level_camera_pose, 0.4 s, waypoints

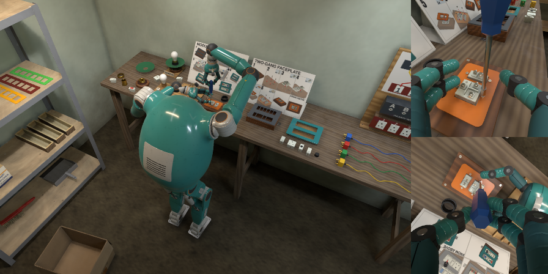R 35 1125 1515, -1 100 0, -99 -1 -15, 12, tips 0 -15 145, 12 17 146, -12 12 146. L 24 1256 1521, 94 33 -11, -12 1 -99, 50, tips 0 34 145, 12 -33 147, -12 -33 147. Base. Camera 2171, 0 73 68, 100 0 0
R509781629499600500401499485012t500500500i500500500m500500500 L506814630594533489488501401050t500500500i500500500m500500500 B500500500

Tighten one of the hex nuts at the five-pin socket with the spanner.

R508781629501600501453501412000t500517492i500483493m500487494 L506814630594533489488501401051t500501500
